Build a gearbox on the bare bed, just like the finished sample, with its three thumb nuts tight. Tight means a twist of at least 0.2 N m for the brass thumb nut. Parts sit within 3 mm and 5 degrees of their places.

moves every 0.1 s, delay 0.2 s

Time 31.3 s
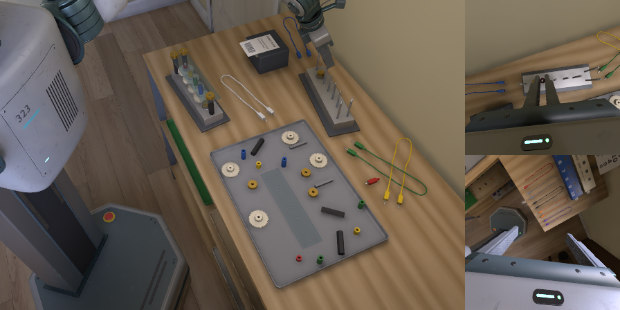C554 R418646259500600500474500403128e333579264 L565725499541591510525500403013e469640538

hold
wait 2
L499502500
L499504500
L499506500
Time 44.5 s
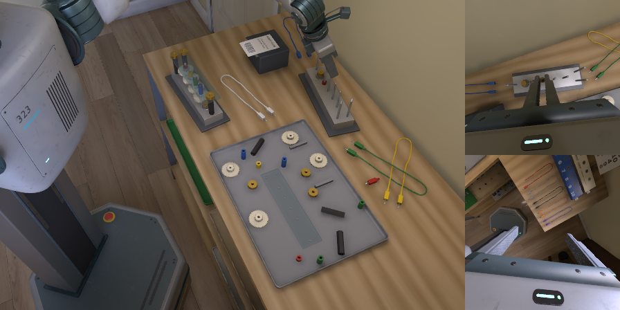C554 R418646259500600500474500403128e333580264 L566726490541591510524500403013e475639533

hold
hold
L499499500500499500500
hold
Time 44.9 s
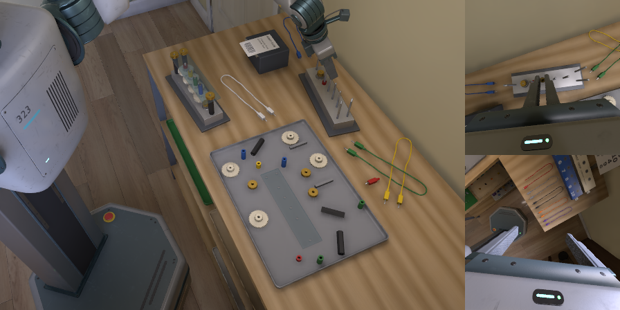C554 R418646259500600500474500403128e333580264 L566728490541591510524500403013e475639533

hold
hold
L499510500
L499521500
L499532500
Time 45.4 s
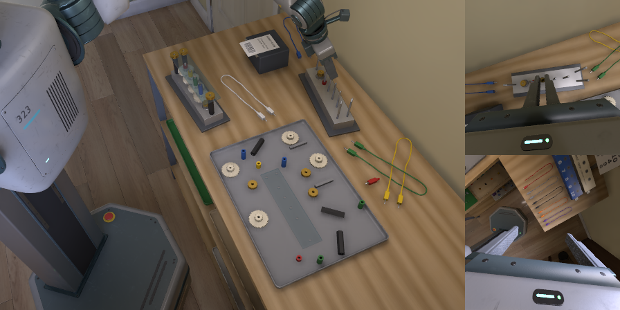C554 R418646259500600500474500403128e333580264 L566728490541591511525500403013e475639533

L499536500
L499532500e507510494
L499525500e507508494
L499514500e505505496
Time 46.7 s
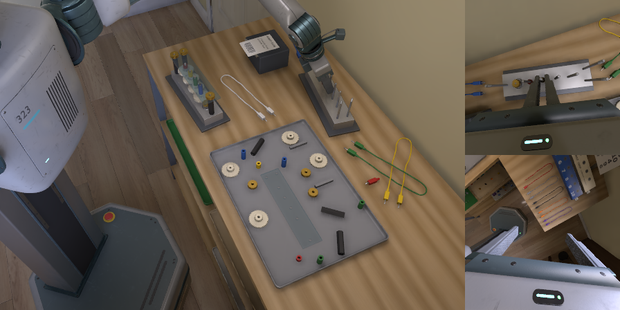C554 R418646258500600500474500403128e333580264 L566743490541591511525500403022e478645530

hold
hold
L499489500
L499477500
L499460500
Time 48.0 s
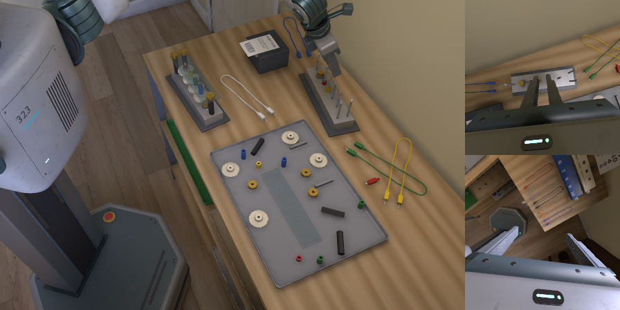C554 R417646259500600500474500403128e333580264 L567720484541591510525500403020e477636531

L508500431
L508502431
L508503431
L508507432
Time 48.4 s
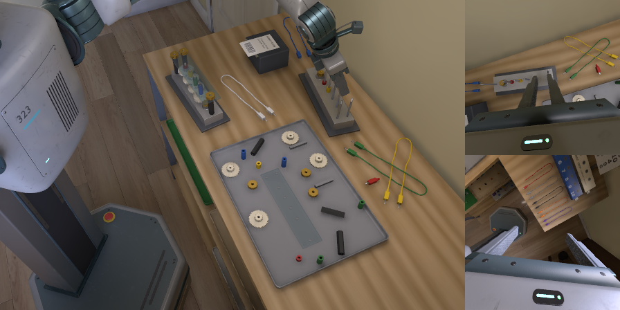C554 R418646258500600500474500403128e333580264 L569719464541591511525500403026e488633518

L509511433e532504445
L508516434e530507443
L509519434e528509440
L508522435
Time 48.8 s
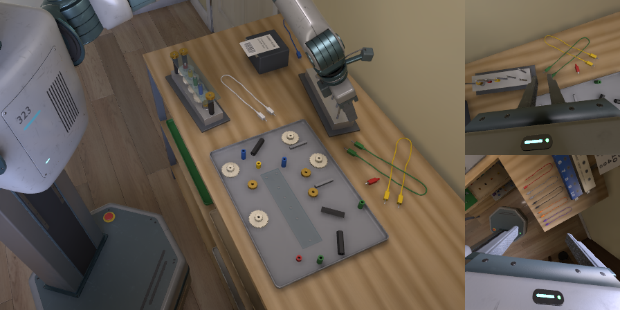C554 R418646258500600500474500403128e332580264 L571722441541591511525500403026e498634501

L508523435
L508523435
L508523436
L507522438
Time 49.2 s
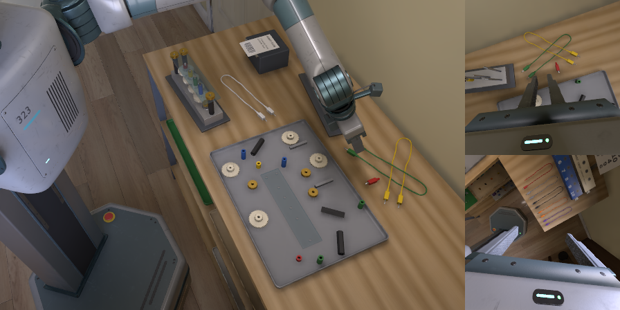C554 R418646258500600500474500403128e332580264 L573729420541591511525500403026e506637482

L507522443
L505520455
L504519469
L502513483
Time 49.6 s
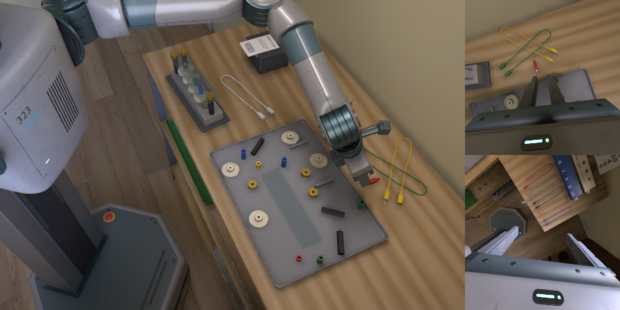C554 R418646258500600500474500403128e332580264 L575736399540591511525500403026e509645462

L501507493
hold
hold
hold
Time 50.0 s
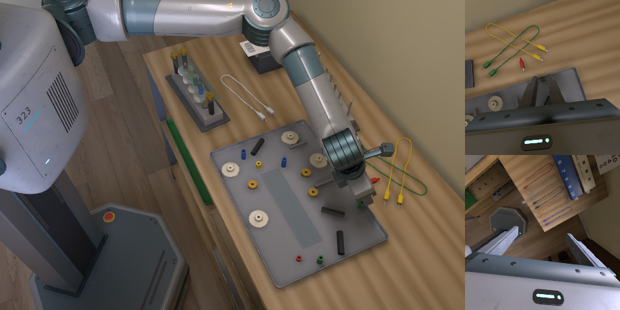C554 R418646258500600500474500403128e332580264 L576741391541591511525500403026e509649453

hold
hold
L499499502
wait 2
L499499502
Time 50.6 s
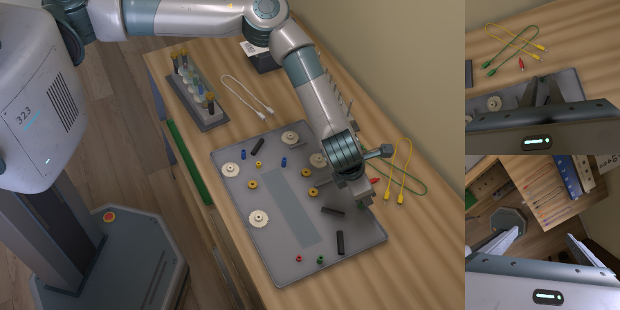C554 R418646258500600500474500403128e332580264 L576742391541591510525500403026e509649453

hold
hold
L499505501e500503496
L499512501e500507494
L499517501e500511493
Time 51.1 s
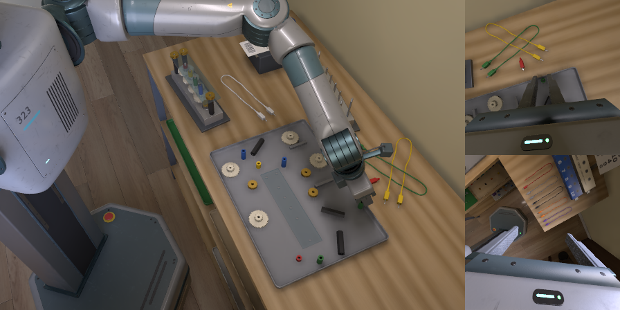C554 R418646258500600500474500403128e332580264 L576742391541591510525500403026e509649453

L499517501e500511493
L499514501
L499511501
L499507501
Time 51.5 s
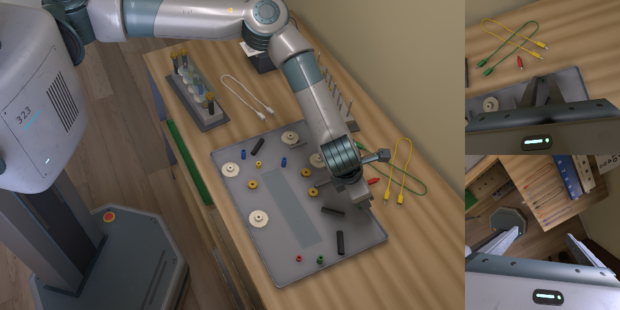C554 R418646258500600500474500403128e332580264 L576747391541591511525500403026e509652452

hold
hold
L499500501500500500474
hold
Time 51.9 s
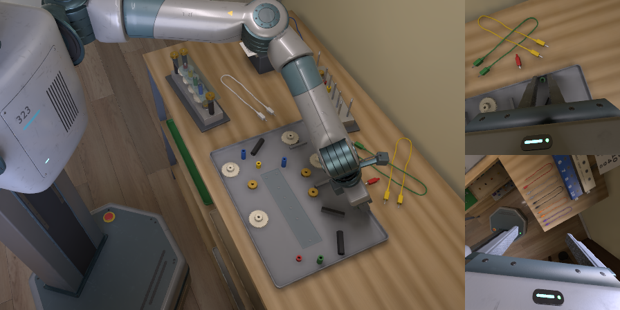C554 R418646258500600500474500403128e332579264 L576749391541591510525500403026e509653451

L499499501
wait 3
L500488501
L499476502
L499463505
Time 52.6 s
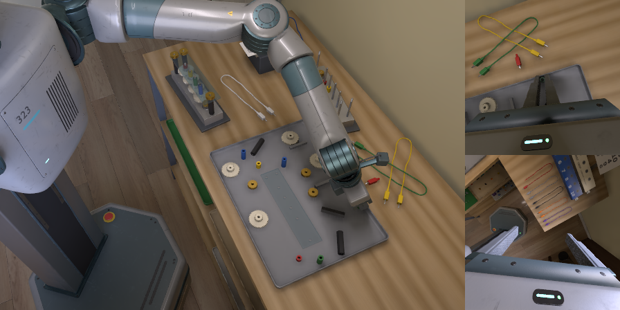C554 R418646258500600500474500403128e332579264 L576750391541591511525500403013e509653451

L497458510
L496461524
L494469540
L493475555
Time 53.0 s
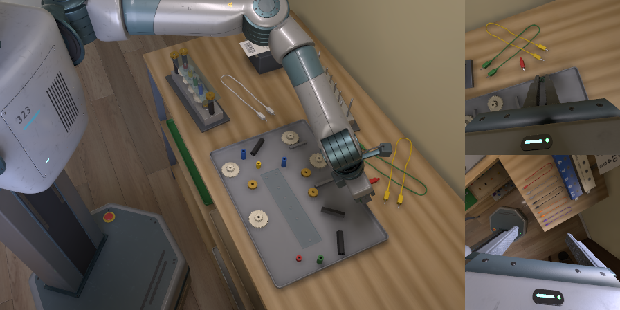C554 R418646258500600500474500403128e332579264 L576740392541590510525500403013e509648454

L492476564e489479558
L490476569
L489476570
L489476570
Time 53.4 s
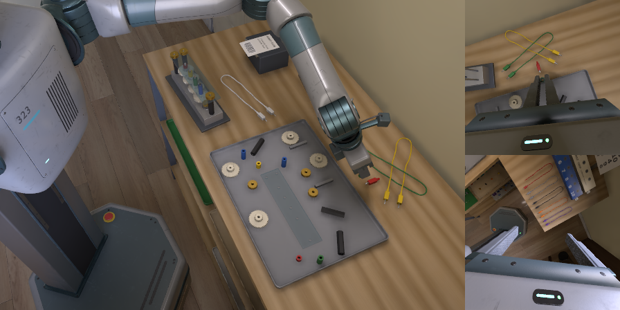C554 R418646258500600500474500403128e332579264 L575731407541590510524500403013e508641470

L490477570
L490476571e473487557
L490478571e470488556
L490481572e468492554
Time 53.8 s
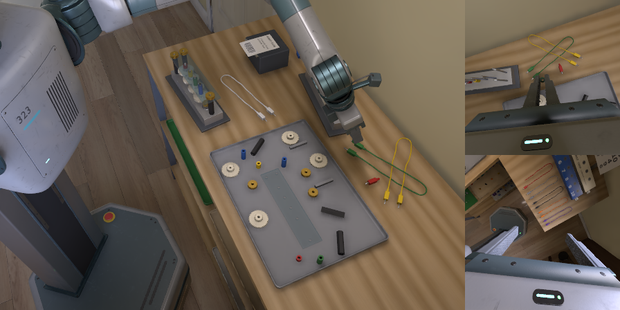C554 R417646258500600500474500403128e332580264 L573723429541590510524500403013e502635491

L490486572e466496552
L490492573
L490495572
L490499569
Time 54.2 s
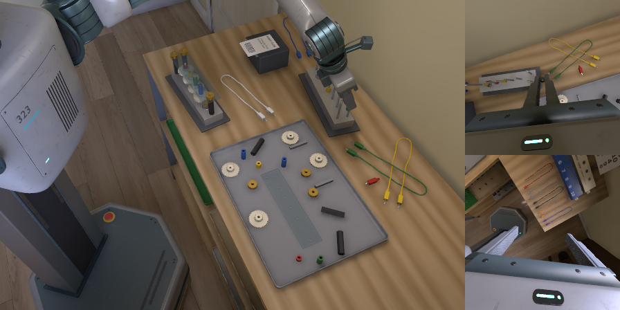C554 R418646258500600500474500403128e332580264 L571717453541591510524500403013e493632510

L491503561
L493511544
L496518527e490507511
L497517513
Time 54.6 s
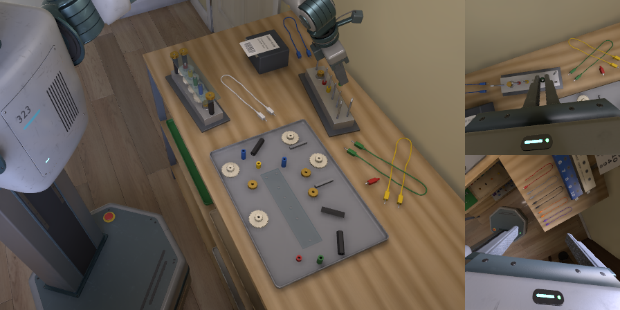C554 R418646259500600500474500403128e332580264 L569717475541591510525500403013e482634525

L499510505
hold
hold
hold
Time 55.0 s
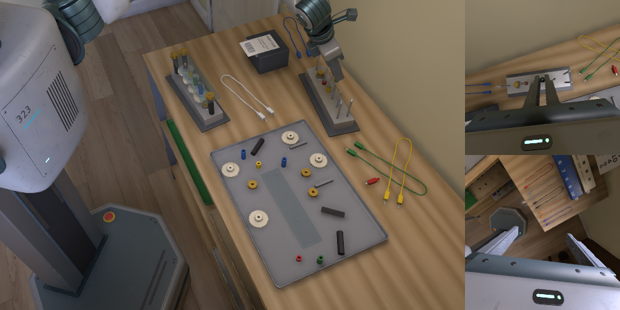C554 R418646259500600500474500403128e333580264 L568722482541591510524500403013e479636528

hold
hold
L499499499
hold
L499499499
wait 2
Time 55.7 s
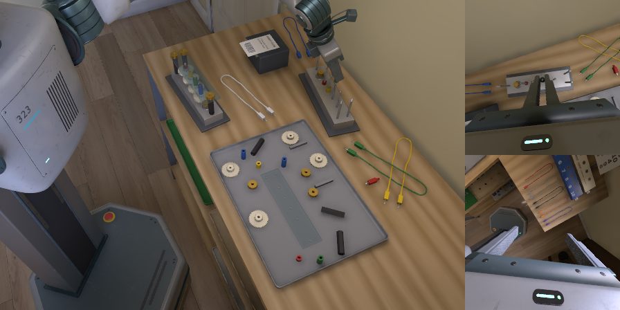C554 R418646259500600500474500403128e332580264 L568722482541591510525500403013e479636528

L499502500
L499505500
L499506500
L499506500
L499505500
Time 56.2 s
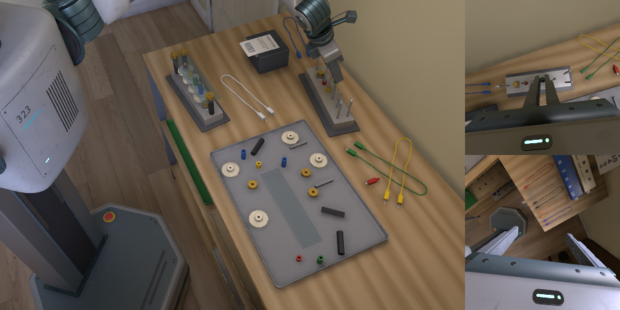C554 R418646259500600500474500403128e332580264 L568723482541591510525500403013e479637528

L499505500
hold
hold
L499500500
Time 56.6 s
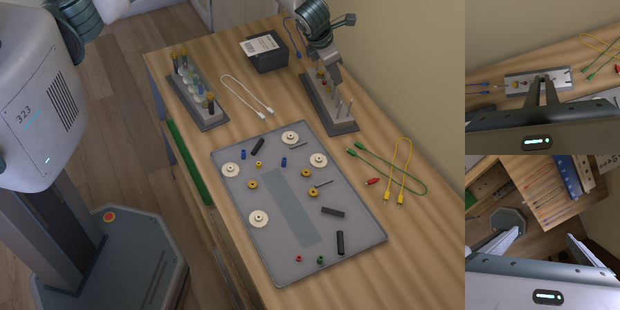C554 R418646259500600500474500403128e332580264 L568725482541591510525500403013e480637528

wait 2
L499510500
L499521500
L499532500
L499535500
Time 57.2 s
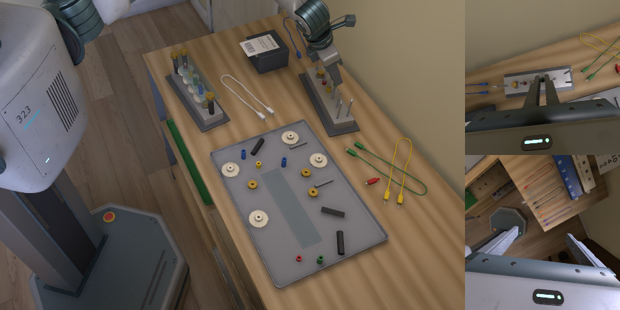C554 R418646259500600500474500403128e332580264 L568726482541591511525500403013e480638528

L499532500
L499525500
L499515500
Le503502497
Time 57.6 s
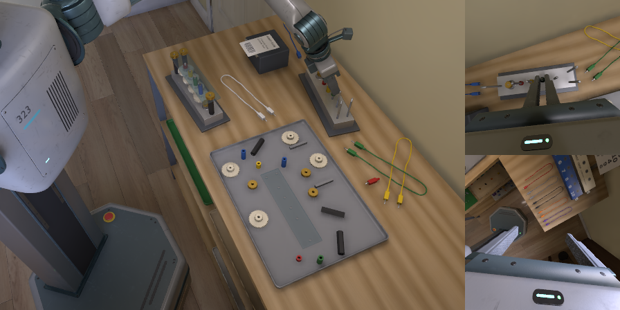C554 R418646259500600500474500403128e332580264 L568737481541591511525500403013e482643526

hold
hold
hold
hold
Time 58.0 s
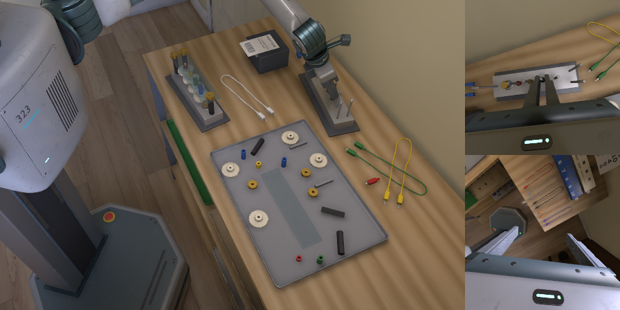C554 R418646259500600500474500403128e332579264 L568741481541591510525500403013e482644525

L499500500500500500510
L499500500500500500507
hold
hold
hold
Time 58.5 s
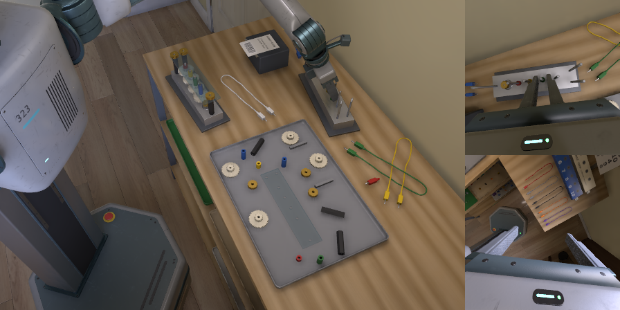C554 R418646259500600500474500403128e333579264 L568741481541591511525500403020e483644525

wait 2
L499489500
L499477501
L499460500
L499449500e492478506
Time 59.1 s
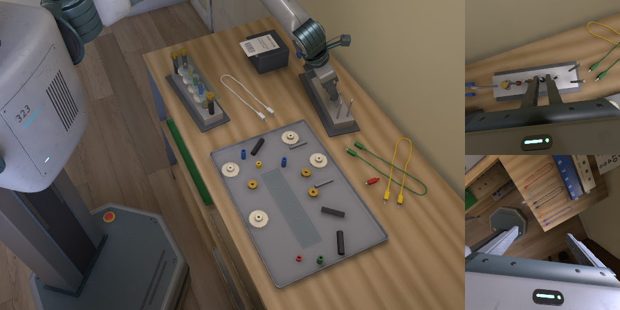C554 R418646259500600500474500403128e332579264 L568740481541591511525500403020e482644525

L496448496
L492455490
L484471477
L476487463500500501506
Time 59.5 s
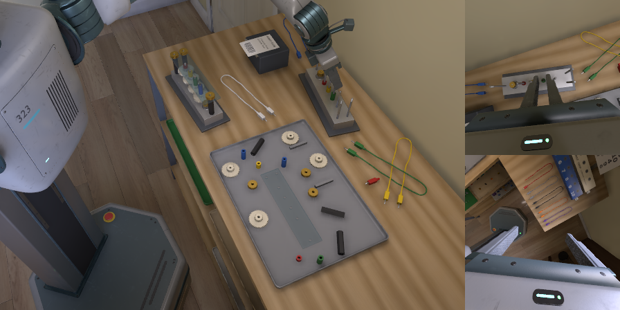C554 R418646259500600500474500403128e332580264 L568727481541590510525500403020e480638528

L468502453
L464511447e515499485
L462517445e520501479
L462520445e523503475
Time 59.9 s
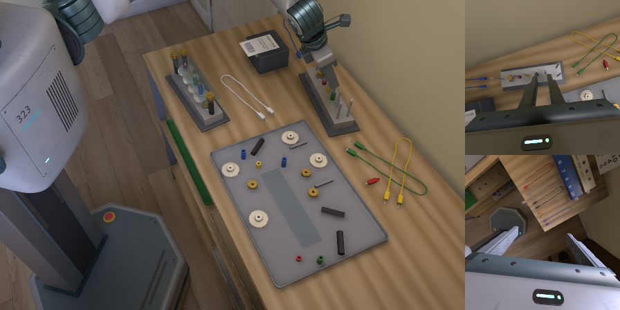C554 R418646259500600500474500403128e333580264 L563720474541591510525500403026e480635527

L462522445e525507472
L463523445e526508470
L463523445e528510464
L463523445e529511460
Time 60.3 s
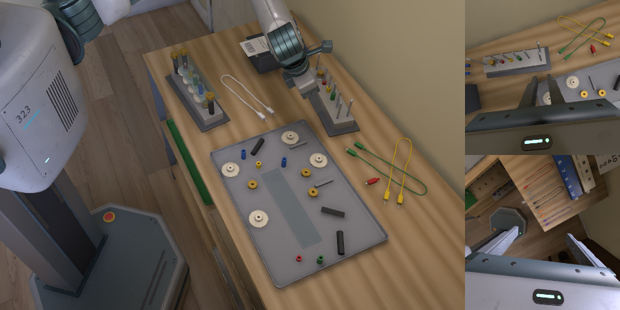C554 R418646258500600500474500403128e333579264 L549726454541591511525500403026e487636519

L463522447e528512459
L465521450e526513459
L470518458e521515464
L477514468e516513471
